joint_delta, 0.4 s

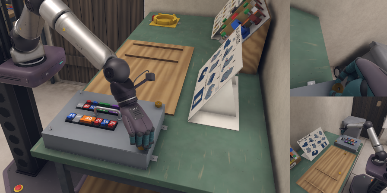R joints 33 53 10 62 -27 31 29, 684 -342 87, 0 1 -100, 76 -64 0, 8, tips 18 31 124, 16 62 125, 7 45 70, -10 41 62, -22 41 56. Torso joints 670. Base. Camera 844 -919 672, -21 80 -56, 96 26 1

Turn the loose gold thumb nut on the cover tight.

R501499499501500502500509t496493500i500506500m500500500r500500500l500500500 B500500500
